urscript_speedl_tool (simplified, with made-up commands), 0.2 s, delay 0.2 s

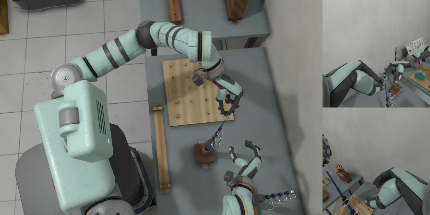R 233 895 201, -28 50 82, 95 1 32, 38, tips 13 14 104, 18 64 105, 4 65 105. L 177 794 279, -7 82 -57, -99 0 11, 0, tips 13 -30 104, 14 -47 105, 5 -37 55. Base. Camera 1305, 0 94 34, 100 0 0

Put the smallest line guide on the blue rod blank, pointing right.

right: speedl(in_tool([0.000, 0.000, 0.000, 0.00, 0.00, 0.00]), a=5)
right: rq_move(134)
right: set_thumb([0.000, 0.000, 0.000])
right: set_index([0.000, 0.000, 0.000])
right: set_middle([0.000, 0.000, 0.000])
left: speedl(in_tool([0.014, -0.013, 0.030, -0.16, -0.01, 0.25]), a=5)
left: rq_move(255)
left: set_thumb([0.000, 0.000, 0.000])
left: set_index([0.000, 0.000, 0.000])
left: set_middle([0.000, 0.000, 0.000])
set_base([0.000, 0.000, 0.00])
